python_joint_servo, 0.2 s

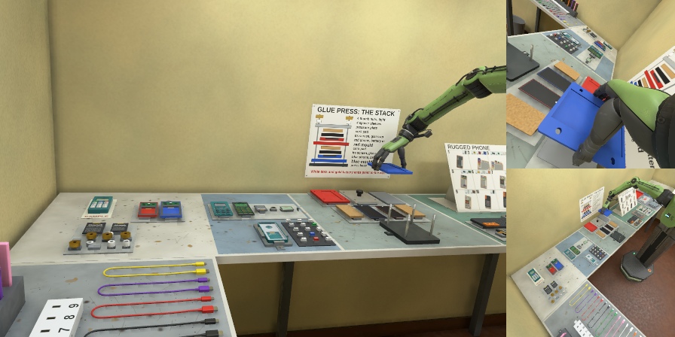R joints -54 92 56 44 78, 324 -645 152, -1 0 -100, 95 30 -1, 96, tips 14 -17 121, 21 111 121, 4 110 123, -12 110 120. Torso joints 777. Base. Camera 818 942 478, 5 -97 -23, -100 -7 7
arm.servo_j([-0.950, 1.609, 0.984, 0.769, 1.364])
arm.gripper.move(0.096)
arm.move_thumb(0.014, -0.017, 0.121)
arm.move_index(0.021, 0.111, 0.121)
arm.move_middle(0.004, 0.110, 0.123)
arm.move_ring(-0.012, 0.110, 0.120)
torso.move(0.777)
base.move(0.000, 0.000, 0.000)

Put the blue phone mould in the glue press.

arm.servo_j([-0.948, 1.619, 1.173, 0.580, 1.375])
arm.move_thumb(0.014, 0.011, 0.126)
arm.move_index(0.020, 0.097, 0.126)
arm.move_middle(0.004, 0.103, 0.125)
arm.move_ring(-0.011, 0.104, 0.122)
torso.move(0.779)
